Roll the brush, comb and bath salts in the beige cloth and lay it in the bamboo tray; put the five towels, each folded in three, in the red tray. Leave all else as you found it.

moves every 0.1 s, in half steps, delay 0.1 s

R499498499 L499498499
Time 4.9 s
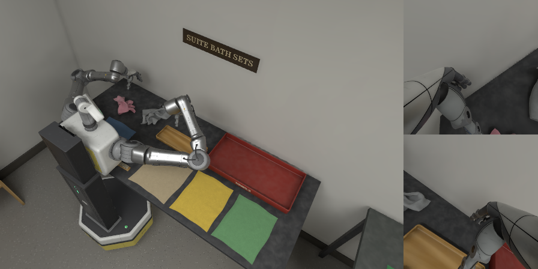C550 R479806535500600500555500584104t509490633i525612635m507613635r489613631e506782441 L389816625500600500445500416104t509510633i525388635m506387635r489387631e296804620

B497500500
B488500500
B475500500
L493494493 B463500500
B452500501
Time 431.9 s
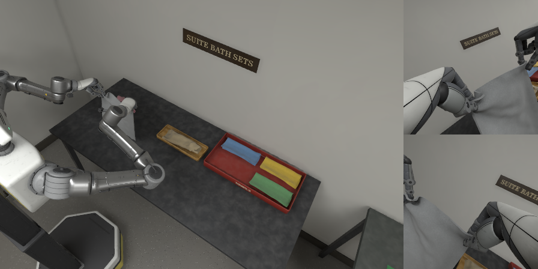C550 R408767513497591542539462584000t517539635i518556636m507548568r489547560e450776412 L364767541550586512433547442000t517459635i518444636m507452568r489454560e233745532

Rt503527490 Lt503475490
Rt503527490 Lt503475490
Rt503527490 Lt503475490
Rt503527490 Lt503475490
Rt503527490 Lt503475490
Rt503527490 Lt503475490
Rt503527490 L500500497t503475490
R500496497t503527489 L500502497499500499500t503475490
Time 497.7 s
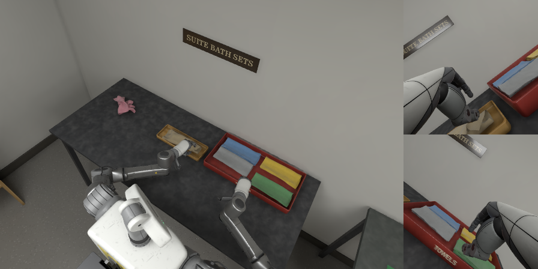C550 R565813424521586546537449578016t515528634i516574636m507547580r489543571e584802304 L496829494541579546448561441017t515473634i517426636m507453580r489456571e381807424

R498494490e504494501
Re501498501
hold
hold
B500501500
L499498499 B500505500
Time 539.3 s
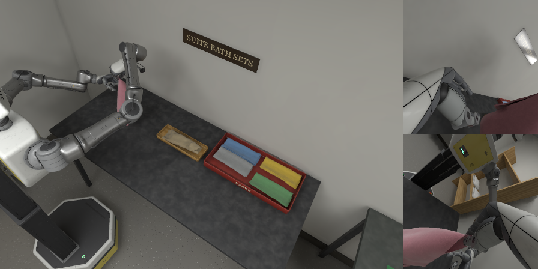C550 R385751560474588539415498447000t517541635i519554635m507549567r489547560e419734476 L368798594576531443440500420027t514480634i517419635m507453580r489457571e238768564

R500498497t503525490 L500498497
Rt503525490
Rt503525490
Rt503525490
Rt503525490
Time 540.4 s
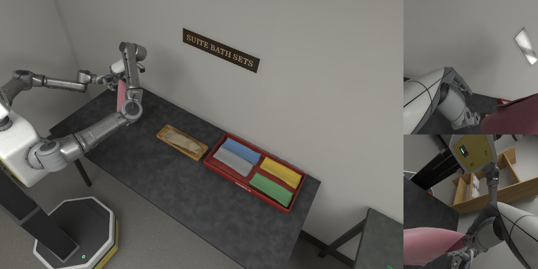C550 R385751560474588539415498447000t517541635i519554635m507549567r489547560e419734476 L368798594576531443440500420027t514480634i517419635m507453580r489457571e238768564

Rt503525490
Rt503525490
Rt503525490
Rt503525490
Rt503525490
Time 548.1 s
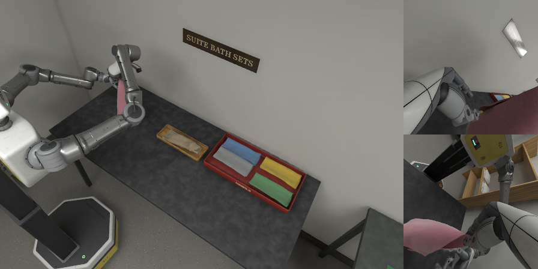C550 R385752560485586550416515448000t517541635i519554635m507549567r489547560e423735472 L381792587568534435431501428015t515472634i516427635m507453580r489457571e250760567

Rt503525490 L522500488508510494500t500492499i501509498m500500498r500500498
Rt503525490 L527500487511512491500t500501501i500499500m500499500r500500499
Rt503525490 L528500485512514490500t500499500i500502500
Rt503525490 L527500484511514491500t499504501i499494501m500500502r500500501
Rt503525490 L524500484513514493500r500500501
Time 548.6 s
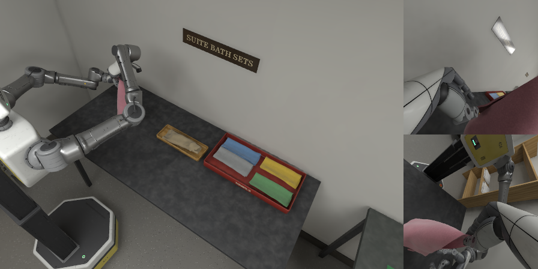C550 R385752560485586550416515448000t517541635i519554635m507549567r489547560e423735472 L387792584563536432424512436010t515468634i517431635m507453580r489457570e258763567

Rt503525490 L521502484513512493500
Rt503525490 L517502485508508494500
Rt503525490 L515502484
Rt503525490 L514502486
Rt503525490 L512502484
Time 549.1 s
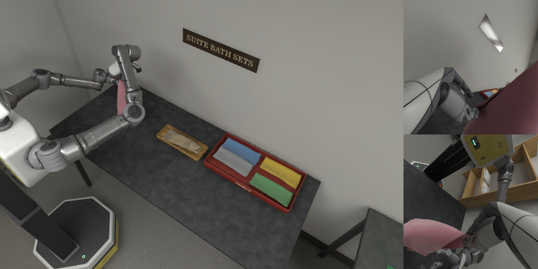C550 R385752560485586550416515448000t517541635i519554635m507549567r489547560e423735472 L392793581559538429420521444013t515470634i517429635m507453581r489457571e265765565

Rt503525490 L510504484
Rt503525490 L507506484
Rt503525490 L505506486
Rt503525490 L504504487
Rt503525490 L503502489
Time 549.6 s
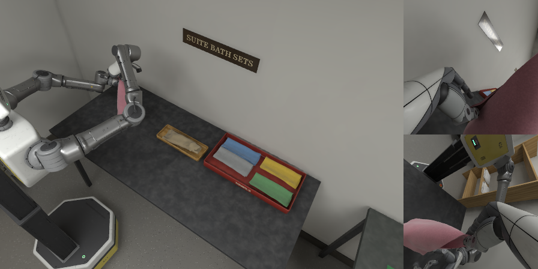C550 R385752560485586550416515448000t517541635i519554635m507549567r489547560e423735472 L395795578559538429420521444013t515470634i517429635m507453581r489457571e267767565

Rt503525490 L501502490
Rt503525490 L500502492
Rt503525490
Rt503525490
Rt503525490
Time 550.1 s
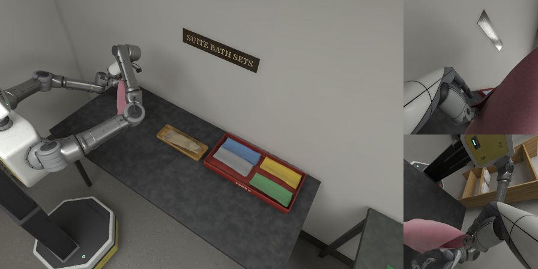C550 R385752560485586550416515448000t517541635i519554635m507549567r489547560e423735472 L396796576559538429420521444013t515470634i517429635m507453581r489457571e267768564

Rt503525490
Rt503525490
Rt503525490
Rt503525490
Rt503525490 L497498497
Rt503525490
Rt503525490
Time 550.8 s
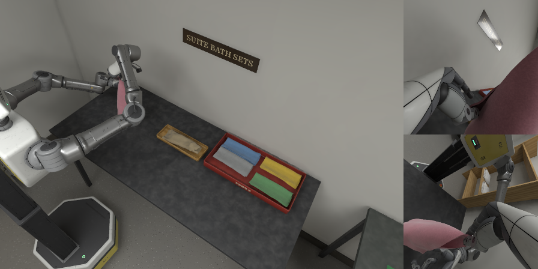C550 R385752560485586550416515448000t517541635i519554635m507549567r489547560e423735472 L395796576559538429420521444013t515470634i517429635m507453581r489457571e267768564

Rt503525490
Rt503525490
Rt503525490
Rt503525490
Rt503525490
Rt503525490
Rt503525490
Rt503525490
Rt503525490
Rt503525490 L500498494
Rt503525490 L503498491
Rt503525490 L505498489
Rt503525490 L507496487
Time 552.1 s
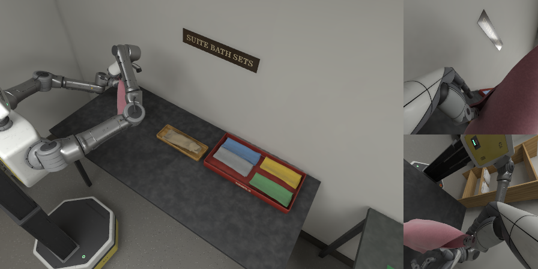C550 R385752560485586550416515448000t517541635i519554635m507549567r489547560e423735472 L396796576559538429420521444013t515470634i517429635m507453581r489457571e267768564

Rt503525490 L507496484
Rt503525490 L507496484
Rt503525490 L507498484
Rt503525490 L508498486
Rt503525490 L507498487
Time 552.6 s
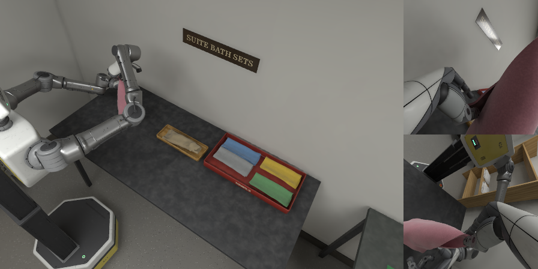C550 R385752560485586550416515448000t517541635i519554635m507549567r489547560e423735472 L398796572559538429420521444013t515470634i517429635m507453581r489457571e268769564

Rt503525490 L507496487
Rt503525490 L505496489
Rt503525490 L503498491
Rt503525490 L501498493
Rt503525490
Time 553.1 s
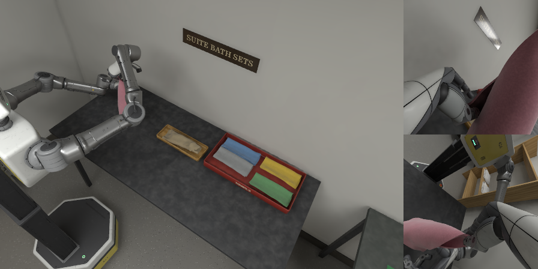C550 R385752560485586550416515448000t517541635i519554635m507549567r489547560e423735472 L400796570559538429420521444013t515470634i517429635m507453581r489457571e268769564

Rt503525490
Rt503525490
Rt503525490
Rt503525490
Rt503525490
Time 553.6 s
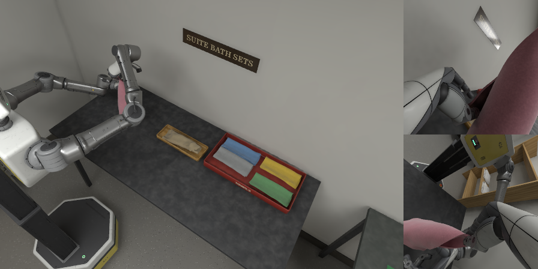C550 R385752560485586550416515448000t517541635i519554635m507549567r489547560e423735472 L400796570559538429420521444013t515470634i517429635m507453581r489457571e268769564

Rt503525490
Rt503525490
Rt503525490
Rt503525490
Rt503525490
Rt503525490
Rt503525490
Rt503525490
Rt503525490
Rt503525490
Rt503525490 L497498497
Rt503525490 L496498502
Rt503525490 L493498504
Rt503525490 L493498507
Rt503525490 L492498509
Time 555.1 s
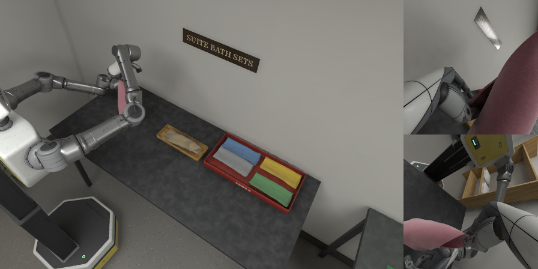C550 R385752560485586550416515448000t517541635i519554635m507549567r489547560e423735472 L399796571559538429420521444013t515470634i517429635m507453581r489457571e268769564

Rt503525490 L492498509
Rt503525490 L493498504
Rt503525490 L496498502
Rt503525490
Rt503525490
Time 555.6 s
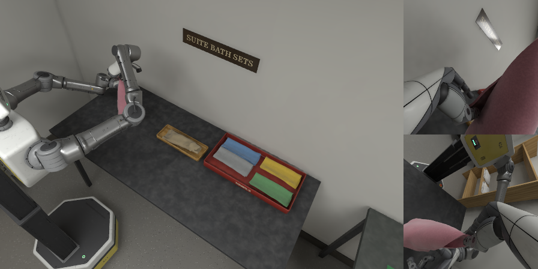C550 R385752560485586550416515448000t517541635i519554635m507549567r489547560e423735472 L398796573559538429420521444013t515470634i517429635m507453581r489457571e267769564

Rt503525490 L498498496
Rt503525490
Rt503525490
Rt503525490
Rt503525490
Rt503525490 Lt501498500
Rt503525490 Lt501495500i500503500
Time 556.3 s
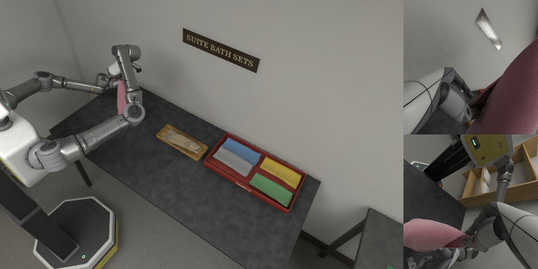C550 R385752560485586550416515448000t517541635i519554635m507549567r489547560e423735472 L397796573559538429420521444013t515470634i517429635m507453581r489457571e267768564

Rt503525490 L497498497
Rt503525490 Lt501496500i500503500
Rt503525490 Lt501496500i500503500
Rt503525490 Li500503500
Rt503525490 Lt500497500i500503500
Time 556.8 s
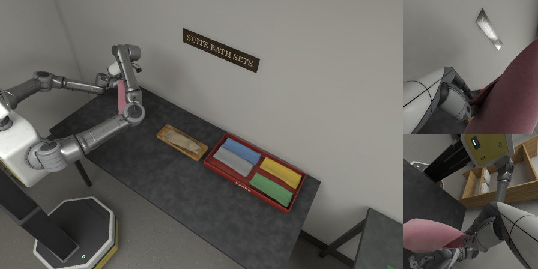C550 R385752560485586550416515448000t517541635i519554635m507549567r489547560e423735472 L397796573559538429420521444005t516464634i517432635m507453581r489457571e267769564

Rt503525490 Lt500497500i500504500
Rt503525490 Lt500497500
Rt503525490 Lt500496500i500504500
Rt503525490 Li500504500
Rt503525490 Lt501496500i501504500
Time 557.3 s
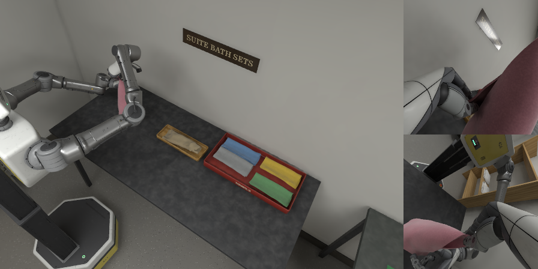C550 R385752560485586550416515448000t517541635i519554635m507549567r489547560e423735472 L397796573559538429420521444000t517459634i517437635m507453581r489457571e267769564

Rt503525490 Lt501496500i501504500
Rt503525490 Li501505500
Rt503525490 Lt501495500i500506500
Rt503525490 Lt501493500i500507499
Rt503525490 Lt501492499i501508498
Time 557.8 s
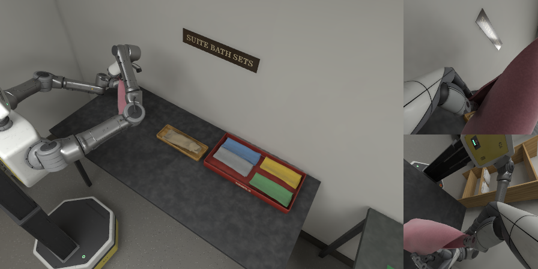C550 R385752560485586550416515448000t517541635i519554635m507549567r489547560e423735472 L397796573559538429420521444000t517458636i517440637m507453581r489457571e267769564

Rt503525490 Lt502490497i502510497m500500499
Rt503525490 Lt502481493i503518493m500500497r500500497
Rt503525490 Lt503473489i504525489m500500496
Rt503525490 L498498496t504471488i505525489r500500497
Rt503525490 Lt504471488m500500497r500500497
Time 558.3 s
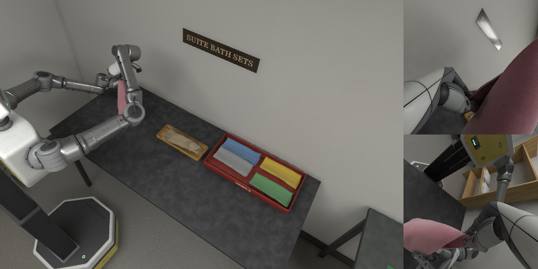C550 R385752560485586550416515448000t517541635i519554635m507549567r489547560e423735472 L397796573559538429420521444000t517459636i518443636m507453578r489457569e267769564

Rt503525490 L497498494t503472489m500500497r500500497
Rt503525490 L496498496t504472489m500500497r500500497
Rt503525490 L496500496t504472489m500500497r500499497
Rt503525490 L496498496t504472489m500500497r500499497
Rt503525490 L497498494t504472489m500500497r500499497
